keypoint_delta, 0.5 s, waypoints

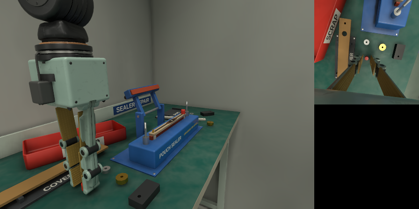R -161 225 314, 0 100 0, 85 0 -53, 31. Camera 257, -1 23 97, 100 3 0

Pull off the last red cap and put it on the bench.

R519403516500500500500500500
